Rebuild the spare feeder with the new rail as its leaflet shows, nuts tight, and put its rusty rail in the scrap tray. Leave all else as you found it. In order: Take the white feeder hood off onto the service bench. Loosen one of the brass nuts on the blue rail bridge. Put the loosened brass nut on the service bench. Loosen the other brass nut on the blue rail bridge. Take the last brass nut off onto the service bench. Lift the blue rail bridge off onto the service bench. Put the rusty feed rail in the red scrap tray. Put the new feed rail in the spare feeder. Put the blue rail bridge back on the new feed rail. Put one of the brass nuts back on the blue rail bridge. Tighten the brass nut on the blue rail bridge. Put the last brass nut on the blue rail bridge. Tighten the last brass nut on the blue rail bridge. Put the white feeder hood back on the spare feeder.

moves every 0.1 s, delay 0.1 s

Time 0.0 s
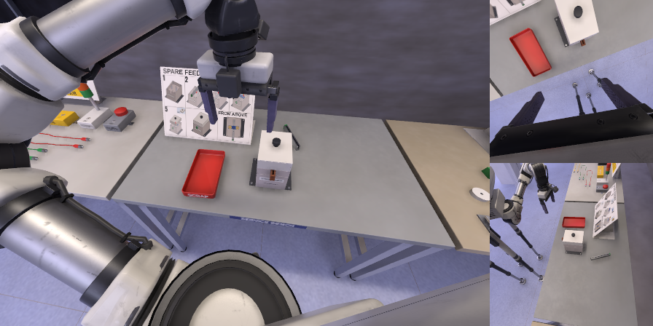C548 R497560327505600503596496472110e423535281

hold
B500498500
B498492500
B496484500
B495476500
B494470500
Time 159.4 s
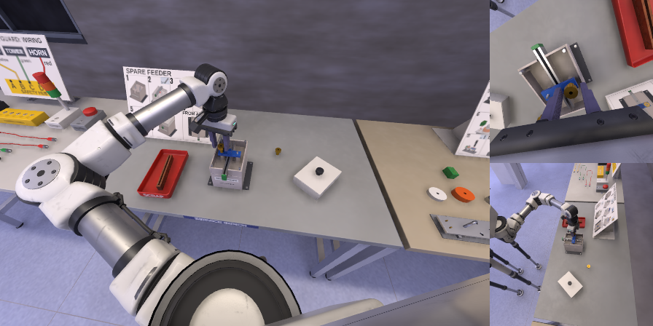C548 R478612364500600500406500535035e420568297

R500500500500456500500
R500500500500445499500
R500500500500443499500
R500500500500443500500
R501500500500443500500
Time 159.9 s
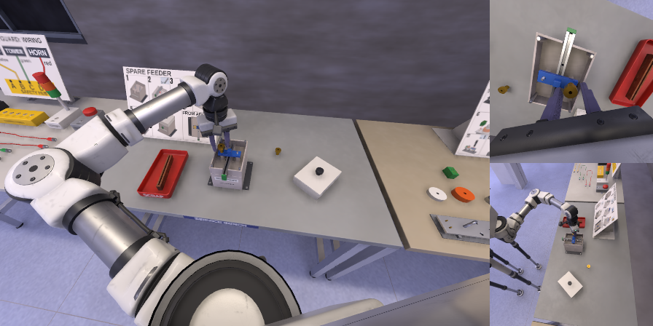C548 R478612364500600500412500453035e420564296

R501500500500443499500
R500500500500443499500
R500500500500444499500
R500500500500444500500
R500500500500443500500
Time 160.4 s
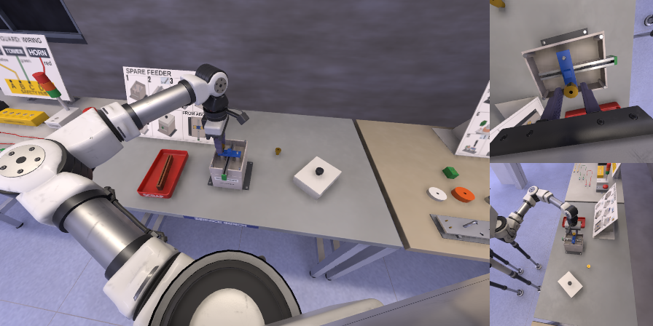C548 R479612364500600500496500400035e420558295

R500500500500443499500
R500500500500443499500
R500500500500443499500
R500499500500443500500
R500500499500443500500e502492499
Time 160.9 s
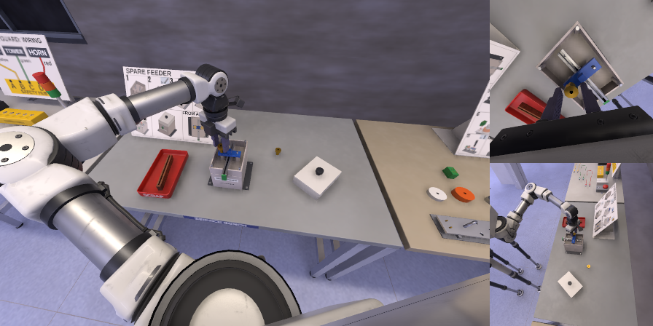C548 R479612364500600500585500447035e422551294

R500500500500443500500e500499500
R500500500500443499500
R500500500500443499500e501498500
R500500500500443500500e499503501
R500500500500444500500
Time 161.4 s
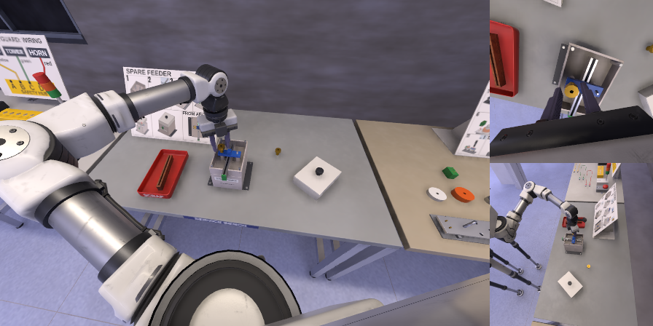C548 R479612364500600500588500547035e422548293

R500500500500444500500e499502500
R500500500500443500500e499503500
R500501500500443499500
R500500500500443499500e500500500
R500499500500447500481e499503501
